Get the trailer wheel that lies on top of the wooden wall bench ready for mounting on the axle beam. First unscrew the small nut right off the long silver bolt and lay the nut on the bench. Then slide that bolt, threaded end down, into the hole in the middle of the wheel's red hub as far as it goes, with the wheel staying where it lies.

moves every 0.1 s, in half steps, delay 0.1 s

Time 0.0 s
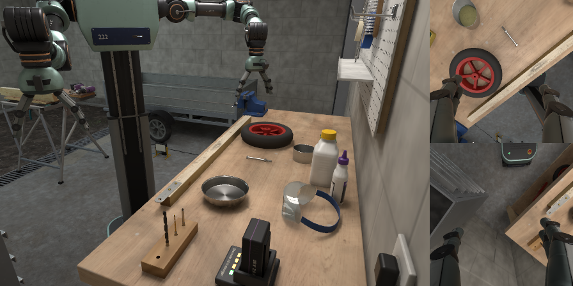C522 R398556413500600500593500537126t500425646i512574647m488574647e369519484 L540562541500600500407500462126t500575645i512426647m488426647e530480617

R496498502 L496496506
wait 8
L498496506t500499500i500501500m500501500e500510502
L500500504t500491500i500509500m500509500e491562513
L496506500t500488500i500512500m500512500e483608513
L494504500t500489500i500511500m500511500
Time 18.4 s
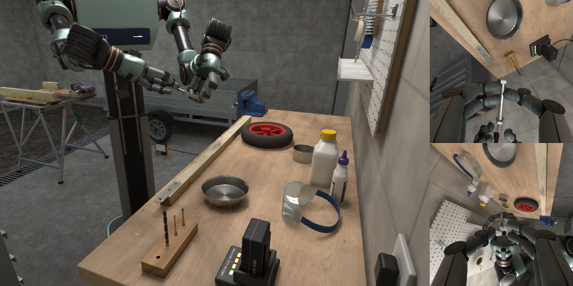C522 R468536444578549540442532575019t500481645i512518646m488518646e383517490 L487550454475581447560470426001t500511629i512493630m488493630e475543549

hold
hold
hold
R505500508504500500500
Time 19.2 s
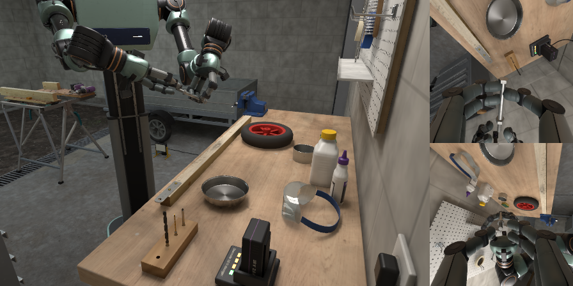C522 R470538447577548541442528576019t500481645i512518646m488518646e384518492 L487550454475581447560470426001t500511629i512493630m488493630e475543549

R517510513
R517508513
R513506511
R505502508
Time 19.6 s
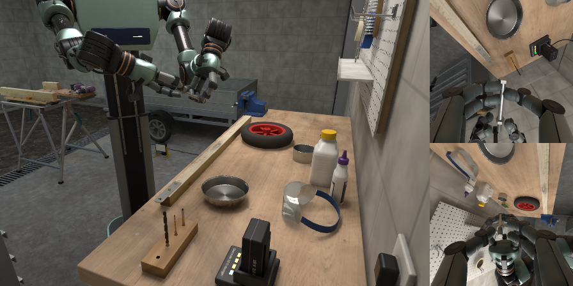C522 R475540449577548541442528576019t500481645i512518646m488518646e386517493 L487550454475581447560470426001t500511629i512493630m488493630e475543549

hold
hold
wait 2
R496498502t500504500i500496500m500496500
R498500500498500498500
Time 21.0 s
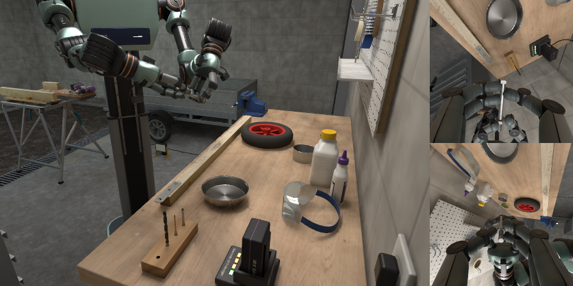C522 R475541449577548541441532574008t500483645i512508647m488508647e386516492 L487550454475581447560470426001t500511629i512493630m488493630e475543549

R498496502457474477500t500505498i500498498m500498498
R496498504430456463500t500510496i500495497m500495497
R496496504417448457500t500511496i500493497m500493497
R496498504415448454500t500508497i500493497
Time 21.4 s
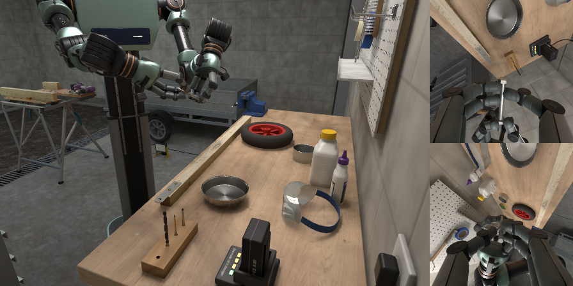C522 R475541449577548541437567540002t500487644i512507646m488506646e386516492 L487550454475581447560470426001t500511629i512493630m488493630e475543549

R496496504415446454500
R496498504413446454500t500507497i500493497m500494497
R496496502415448456500
R496496504415446454500
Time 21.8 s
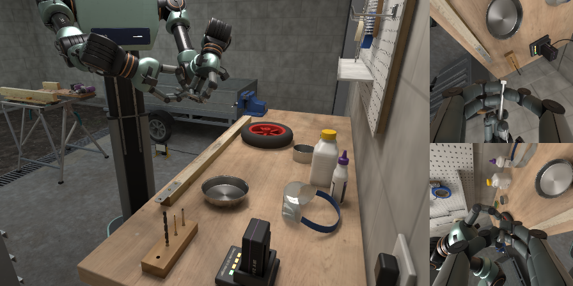C522 R475541449577548541464587466001t500487644i512506645m488506646e386516492 L487550454475581447560470426001t500511629i512493630m488493630e475543549

R496496504415446454500
R496498502415448454500 Li500512493m500514490
R496498504413446454500
R496496504413446454500
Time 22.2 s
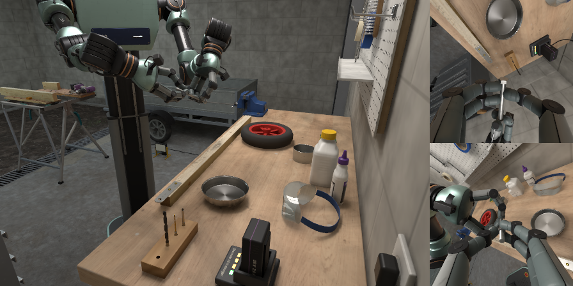C522 R475541449577548541515550414001t500487644i512506645m488505646e386516492 L487550454475581447560470426001t500511629i512493630m488493630e475543549

R496496504415448454500
R496498504415446454500
R496498502415446454500
R496496502415446454500
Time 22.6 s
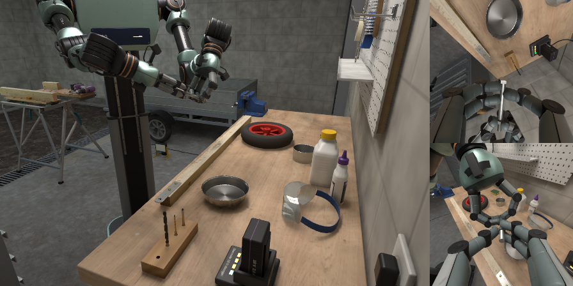C522 R475541449577548541556480419001t500487644i512506645m488505645e386516492 L487550454475581447560470426001t500511629i512493630m488493630e475543549

R496496504415448456500
R496496504413448454500
R496498504415446454500
R496498504413446454500
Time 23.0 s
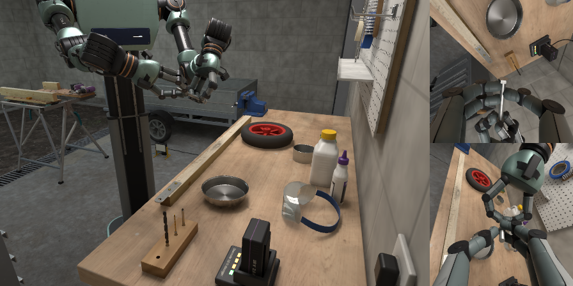C522 R475541449577548541560423478001t500487644i512506645m488505645e386516492 L487550454475581447560470426001t500511629i512493630m488493630e475543549

R496496504415448456500
R496498504415448456500
R496498502415446454500
R496498502415446454500
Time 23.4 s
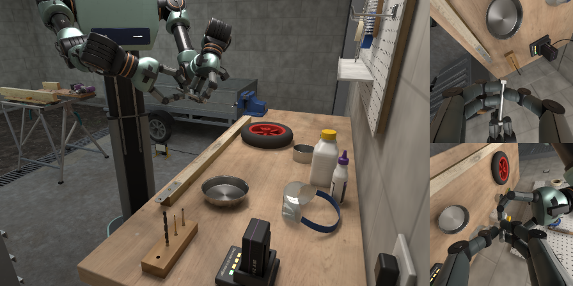C522 R475541449578548541525418551001t500487644i512506645m488505645e386516492 L487550454475581447560470426001t500511629i512493630m488493630e475543549

R496496504415448456500
R496496504413448454500
R496496504415448454500
R496498504420450459500
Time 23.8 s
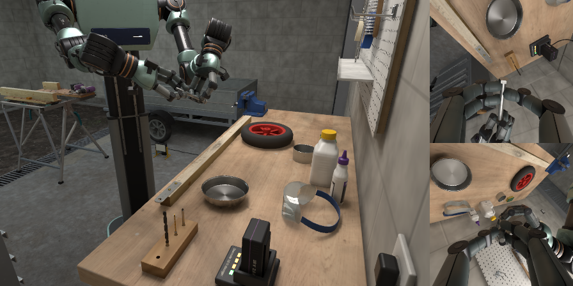C522 R475541449578548541474466590001t500487644i512505645m488505645e386517492 L487550454475581447560470426001t500511629i512493630m488493630e475543549

R496498504450468475500
hold
hold
R496496502500500500500
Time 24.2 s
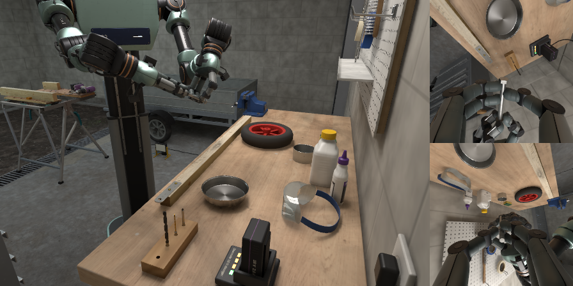C522 R475541449577548541454499589001t500487644i512505645m488505645e386516492 L487550454475581447560470426001t500511629i512493630m488493630e475543549

hold
hold
R496498504t500506498i500496498m500495498
R496498504502502500500t500502499i500499499m500498499
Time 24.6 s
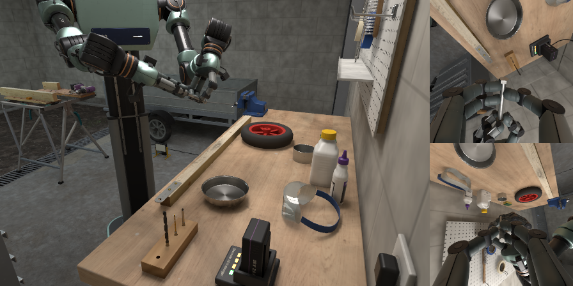C522 R475541448577548541454499589001t500487644i512505645m488505645e386516492 L487550454475581447560470426001t500511629i512493630m488493630e475543549

Rt500499500i500501500m500501500
R496496504504502502500t500498500i500502500m500502500
R496496504508506505500t500497500i500503500m500503500
R498498504517512509500t500496500i500504500m500504500
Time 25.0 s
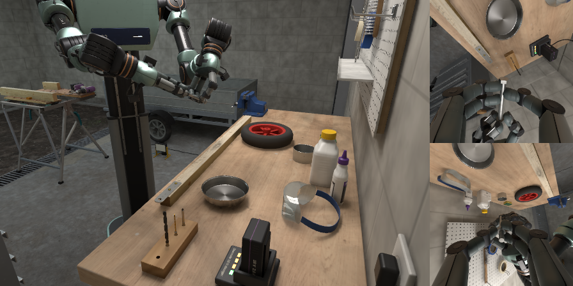C522 R475541448578548541456495590006t500484645i512508646m488508646e386517492 L487550454475581447560470426001t500511629i512493630m488493630e475543549

R498498504543526523500t500495500i500510500m500510500
R498496504570542537500t500496501i500509501m500509501
R498498504581552543500t500500501
R496498504585554546500
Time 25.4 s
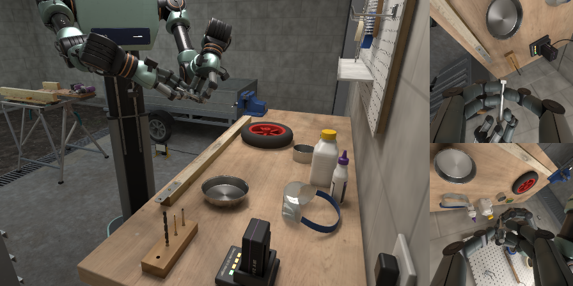C522 R475541448577549541489448584019t500480645i512516646m488517646e386516492 L487550454475581447560470426001t500511629i512493630m488493630e475543549

R496496504587554546500t500501500
R496496504583552543500
R498498504585552544500
R498498504585554546500
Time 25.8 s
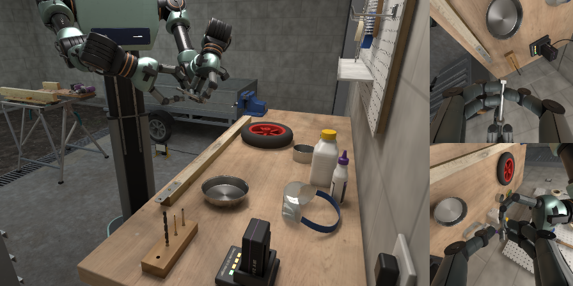C522 R475541449577548541539413530019t500481645i512517646m488517647e386516492 L487550454475581447560470426001t500511629i512493630m488493630e475543549

R498496502585554546500
R498498504585554546500
R496498504585554546500
R496498504583552543500
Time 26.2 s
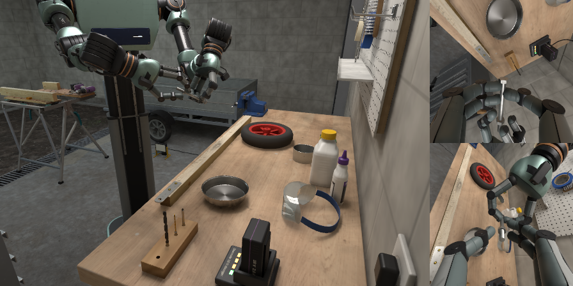C522 R475541448577549541564436457019t500481645i512517646m488517647e386516492 L487550454475581447560470426001t500511629i512493630m488493630e475543549

R496498504587554544500
R496496504585554544500
R498496504585554546500
R498496504585552546500
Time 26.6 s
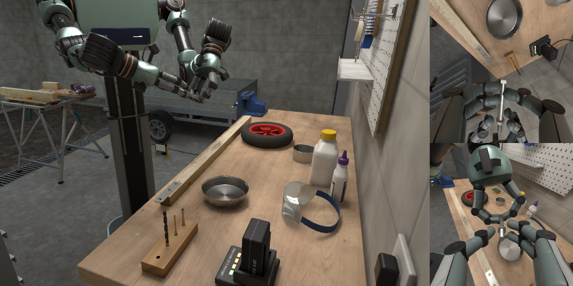C522 R475541448577549541547501412019t500481645i512517646m488517647e386516492 L487550454475581447560470426001t500511629i512493630m488493630e475543549

R498498504585554546500
R496498504585554546500
R496498504585554544500
R496496504585554544500
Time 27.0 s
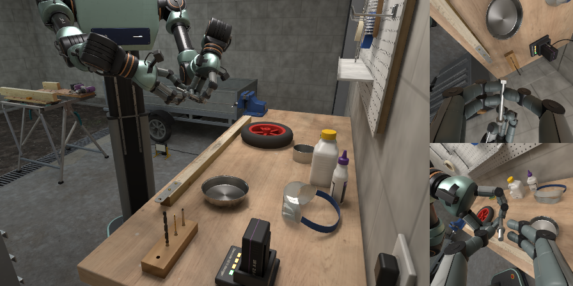C522 R475541448577548541500565424019t500481645i512517646m488517647e386516492 L487550454475581447560470426001t500511629i512493630m488493630e475543549

R498498504587554546500
R498498504587554546500
R498496504583552543500
R496496504585554546500
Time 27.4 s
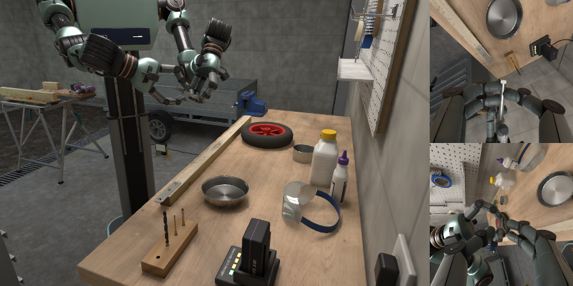C522 R475541448577548541453587488019t500481645i512517646m488517647e386516492 L487550454475581447560470426001t500511629i512493630m488493630e475543549

R496496504583552543500
R498498504585554546500
R498498504585552546500
R498498504580550541500
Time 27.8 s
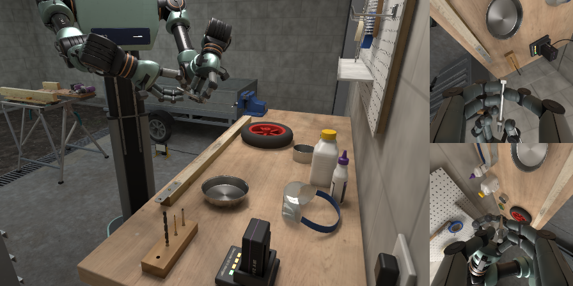C522 R475541449577548541437552558019t500481645i512517646m488517647e386516492 L487550454475581447560470426001t500511629i512493630m488493630e475543549

R496498504550532525500 Lt500487492i500513491
R496498504517510509500
hold
hold
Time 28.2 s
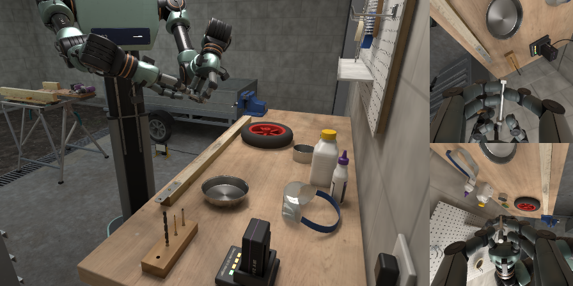C522 R475541448577548541442529576019t500481645i512517646m488517647e386516492 L487550454475581447560470426001t500511629i512493630m488493630e475543549

R498496504t500504500i500496500m500496500
R498494504498500498500m500495500
R498494504496498498500t500504500i500495500m500495500
Rt500504500i500495500m500495500
Rt500505500i500495500m500495500
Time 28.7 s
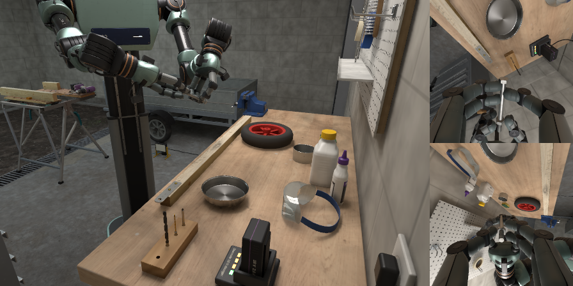C522 R475541448578548541441531575011t500485645i512513646m488513647e386516492 L487550454475581447560470426001t500511629i512493630m488493630e475543549

R498498504498498500500t500499500i500495500m500495500
R498498504496498498500t500499500i500495500m500495500
Ri500500499m500495500
R498498504494498498500t500506498i500499499m500498499
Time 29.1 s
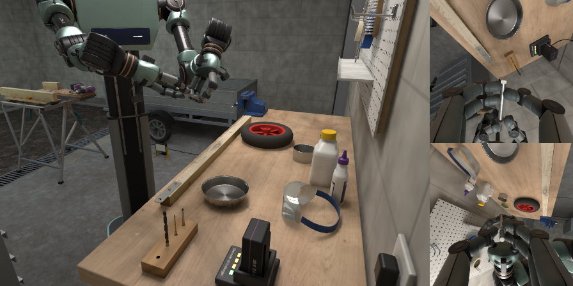C522 R475541448578548541441533574006t500485646i512508647m488508647e386516492 L487550454475581447560470426001t500511629i512493630m488493630e475543549

R498496504484492493500t500509497i500498499m500498498
R496496504457474477500t500510497i500496499m500497498
R496498504428454461500t500507497i500495498m500496498
R496498504415448454500t500507498i500493498m500495498
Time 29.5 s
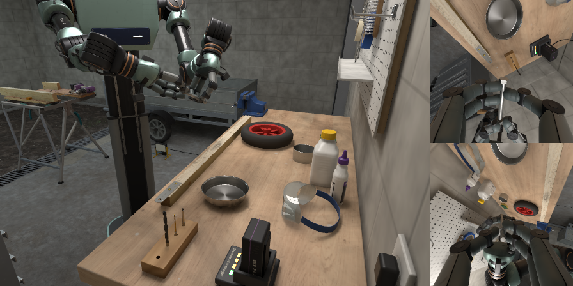C522 R475541449578548541437555555002t500489645i512509647m488507646e386516492 L487550454475581447560470426001t500511629i512494630m488493630e475543549

R496498504413446454500t500508497i500492497m500494497
R496498504413446454500i500492497m500493497
R498496504411446452500t500509496
R496498504411446452500t500510496i500492497
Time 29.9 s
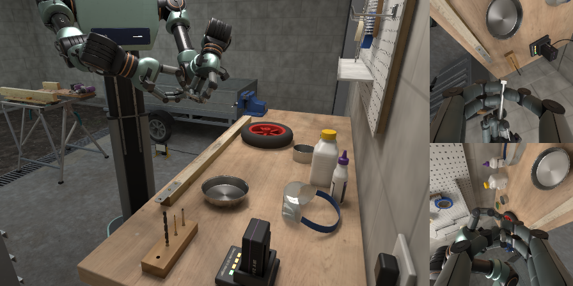C522 R475541449578548541456588481001t500489645i512508646m488506646e386516492 L487550454475581447560470426001t500511629i512493630m488493630e475543549

R496498504413446454500
R496498502415446454500
R498496502413446454500
R498496504411446452500
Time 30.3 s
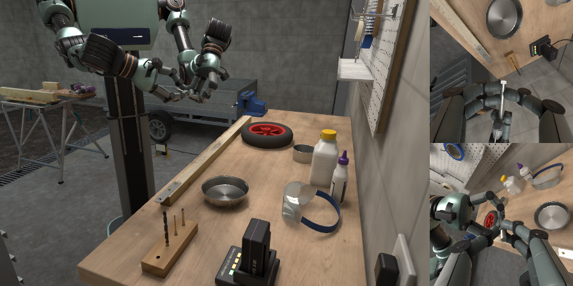C522 R475541448577548542505561421001t500489645i512508646m488506646e386515492 L487550454475581447560470426001t500511629i512493630m488493630e475543549

R498496504413446454500
R496496504413446454500
R496496504413446454500
R496498504413446454500
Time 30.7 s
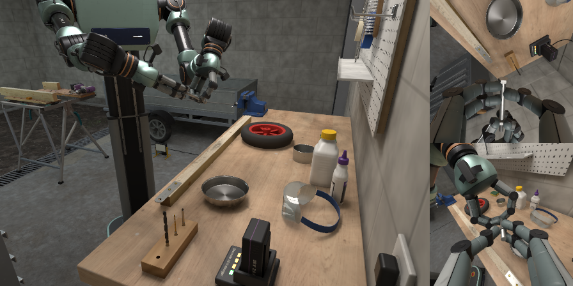C522 R475541449577548542551492415001t500489645i512508646m488506646e386516492 L487550454475581447560470426001t500511629i512493630m488494629e475543549

R498498504413446452500
R498496504413446452500t500509496i500491496
R496496504413446454500
R496498504413446454500
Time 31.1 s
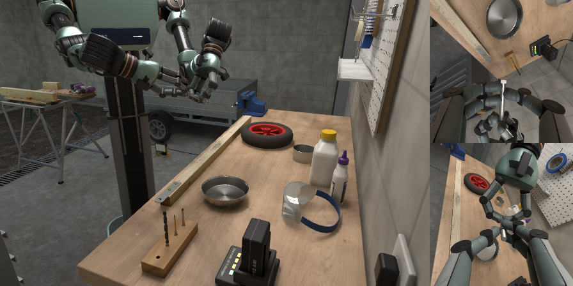C522 R475541448577548541562429467001t500489645i512508646m488506646e386516492 L487550454475581447560470426001t500511629i512493630m488494629e475543549

R498498504411446452500
R498496504413446454500
R496496504413446454500
R496496504413446454500
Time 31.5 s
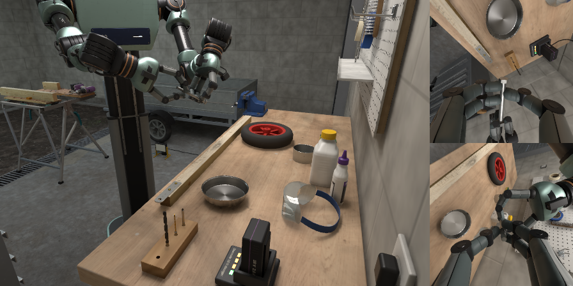C522 R475540448577548541531415542001t500489645i512508646m488506646e386515492 L487550454475581447560470426001t500511629i512494630m488493629e475543549

R496498504411446452500
R498498504413446454500 Li500512492m500513491
R496498504413446454500
R496496504413446454500
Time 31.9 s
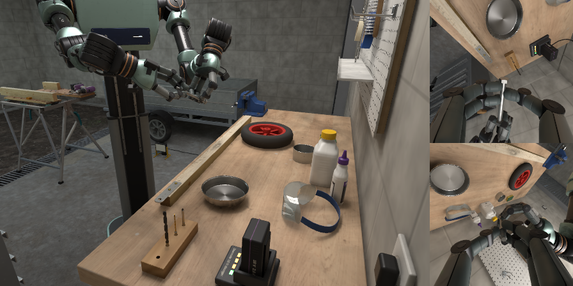C522 R475541448577548541479459589001t500489645i512508646m488506646e386516492 L487550454475581447560470426001t500511629i512494630m488493629e475543549

R496498504438462468500
R496498504475484486500
hold
hold
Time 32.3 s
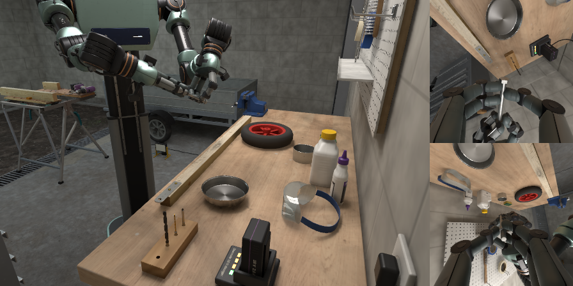C522 R475541448577548541454498589001t500489645i512508646m488506646e386516492 L487550454475581447560470426001t500511629i512494630m488493629e475543549

Rt500508496m500495498
R498496504502502500500t500504498i500496498m500498499
Rt500499500i500501500m500501500
R496498504504502502500t500499500i500502500m500502500
R496498504508506505500t500498500i500503500m500503500
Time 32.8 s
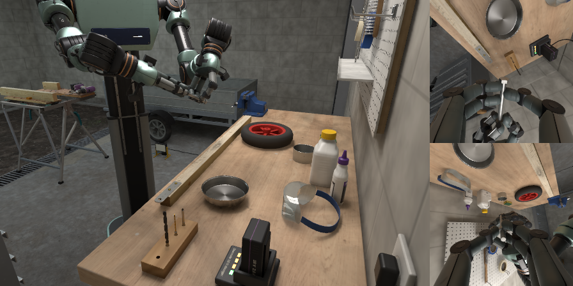C522 R475541448578548541455497589003t500488645i512509646m488507646e386516492 L487550454475581447560470426001t500511629i512494630m488493629e475543549

R498498504517512509500t500497500i500504500m500504500
R498498504545528523500t500493500i500508500m500510500
R498496504572544539500t500493500
R496496504583552545500t500497500
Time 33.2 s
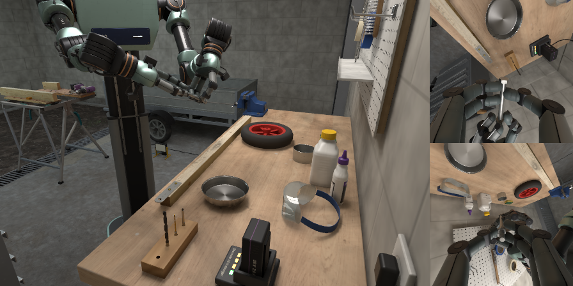C522 R475541448578548541472468591014t500483645i512515646m488513646e386516492 L487550454475581447560470426001t500511629i512494630m488493629e475543549

R496496504585552546500m500503501
R496498504587554546500
R498498504587556546500 Lt500486491i500511493
R498498504587554546500
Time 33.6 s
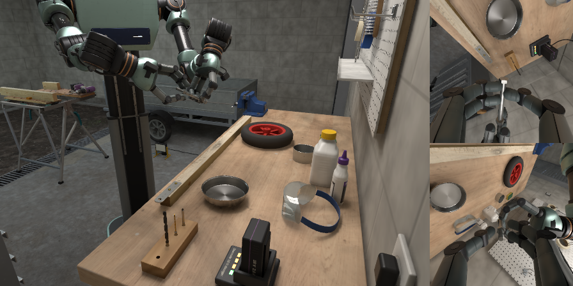C522 R475541448577549541524418552020t500481645i512518646m488518647e386516492 L487550454475581447560470426001t500511629i512494630m488493629e475543549

R498496504585552546500
R496498502587554546500
R496498504587554546500
R496498504585554546500
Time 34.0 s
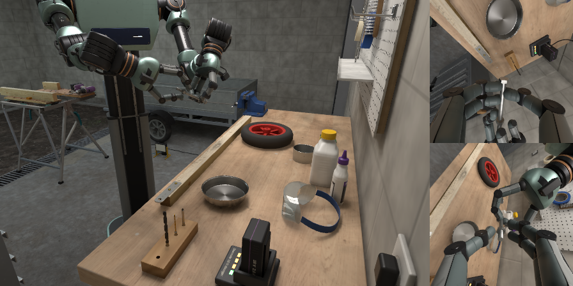C522 R475541448577548542560423478020t500481645i512518646m488518647e386515491 L487550454475581447560470426001t500511629i512494630m488493629e475543549

R498496504587554546500
R498498504587554546500
R496496504585554546500
R496498504587554546500
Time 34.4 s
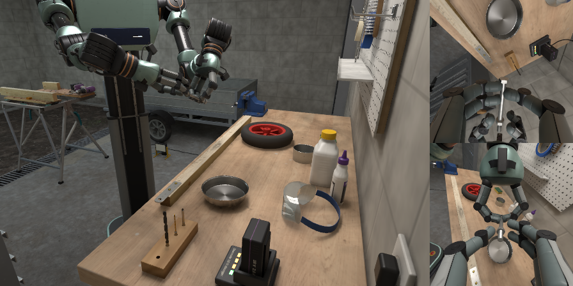C522 R475541448577548542556481419020t500481645i512518646m488518647e386515491 L487550454475581447560470426001t500511629i512494630m488493629e475543549

R496498504587554546500
R496496504587554546500
R498498504589554548500
R498498504587554548500
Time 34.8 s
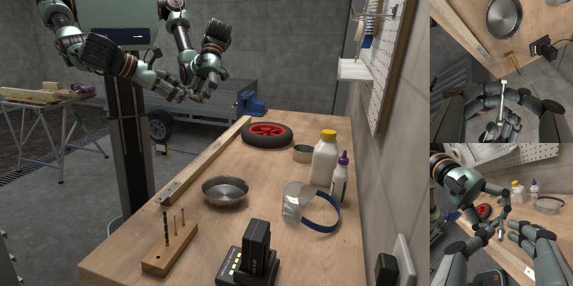C522 R475541448577548542514552416020t500481645i512518646m488518647e386515491 L487550454475581447560470426001t500511629i512494630m488493629e475543549

R498496504587556548500
R498498506585554546500
R496498504589556546500
R496496504585554546500
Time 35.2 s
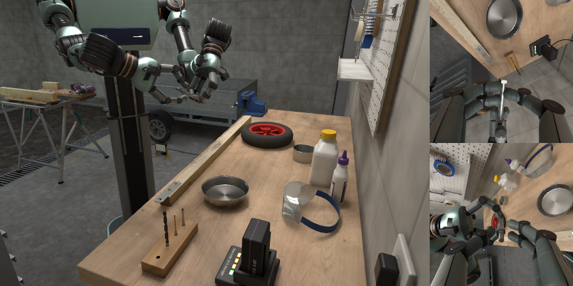C522 R475541448577548542462588471020t500481645i512518646m488518647e386516492 L487550454475581447560470426001t500511629i512494630m488493629e475543549

R496496504585552546500
R498496504587554546500 Lt500486490m500512492
R498498504587556546500
R498498504585554546500
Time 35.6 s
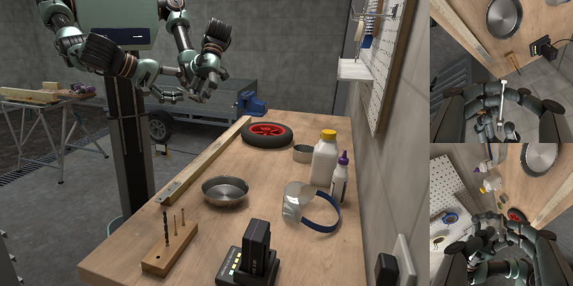C522 R475540448578548541437563545020t500481645i512518646m488518647e386516492 L487550454475581447560470426001t500511629i512494630m488493629e475543549

R496498504560538532500
R496496504525514514500
hold
R498496502500500500500
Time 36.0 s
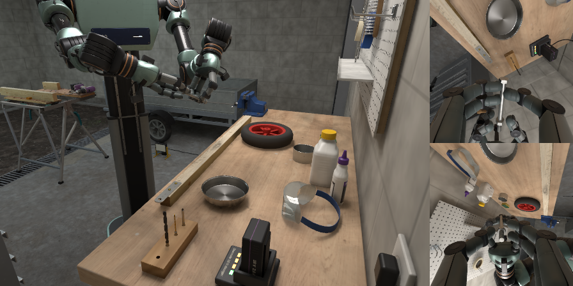C522 R475540448577548541441529576020t500481645i512518646m488518647e386516492 L487550454475581447560470426001t500511629i512494630m488493629e475543549

R498498504t500501500i500499500m500498500
Rt500505500i500496500m500494500
R496498506498500498500
R496498504496498498500t500505500i500496500m500494500
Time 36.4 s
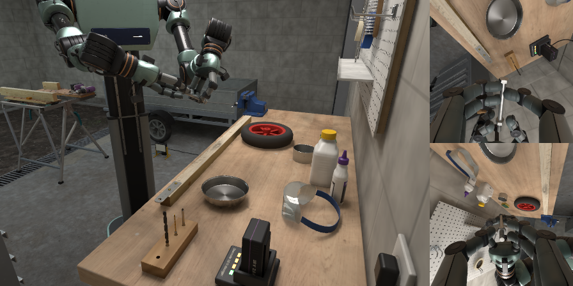C522 R475541448577548541442529576015t500484645i512516646m488515647e386516492 L487550454475581447560470426001t500511629i512494630m488493629e475543549

Rt500505500i500495500m500494500
Rt500499500m500494500
R498498504498498498500i500495500m500494500
Ri500495500m500499499
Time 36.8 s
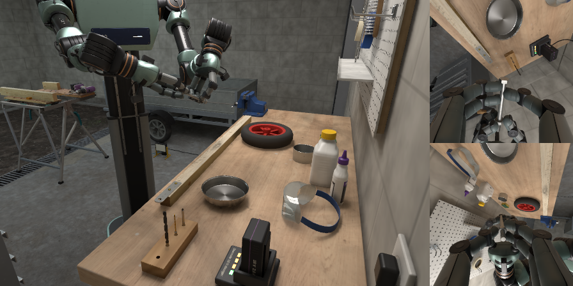C522 R475541448577548541441531575008t500485646i512511646m488509647e386516492 L487550454475581447560470426001t500511629i512494630m488493630e475543549

R496496504496500500500i500495500
R496496504494498498500t500501500i500499500m500498499
R498498506490494495500t500505499i500499499m500495499
R498498504467480482500t500508497i500497498m500493498
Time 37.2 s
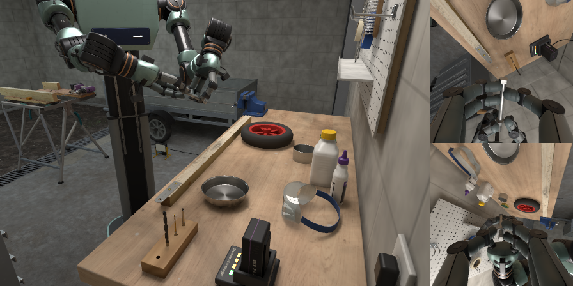C522 R475541449578548541440535572007t500484646i512508647m488508647e386516492 L487550454475581447560470426001t500511629i512494630m488493629e475543549

R498496504436460466500i500496498
R496498504419448457500t500507497i500495497m500495498
R496498504413446454500t500507497i500494497m500495498
R496498502413446452500t500508496i500493497m500494497
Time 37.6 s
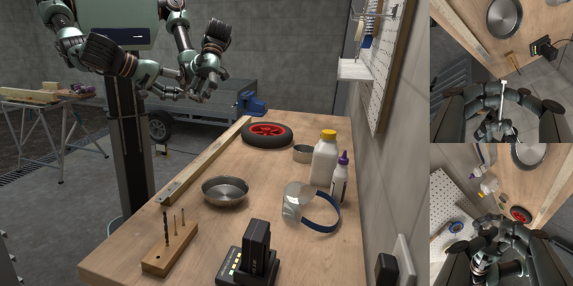C522 R475541449577548541440576525002t500487645i512508646m488505646e386516492 L487550454475581447560470426001t500511629i512494630m488493630e475543549

R496496504413446452500t500509496
R496496504413446454500
R496496504411446454500t500508497m500494498
R498496502413446452500
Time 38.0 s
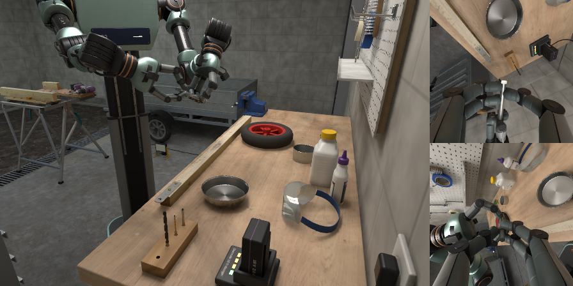C522 R475541449577548542475583451001t500488644i512507646m488504646e386516492 L487550454475581447560470426001t500511629i512494630m488493629e475543549

R496498502413446452500
R496496502413446454500
R496496504411446454500
R496496504413446454500
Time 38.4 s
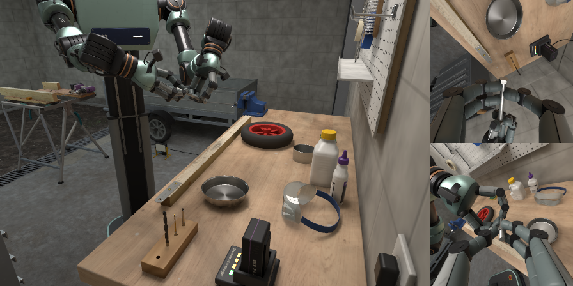C522 R475541448577548542527534410001t500487645i512507646m488504646e386516492 L487550454475581447560470426001t500511629i512493630m488493629e475543549

R496498504411444452500 L498498504
R496496504411444452500
R496498504413446452500
R496498504413446454500
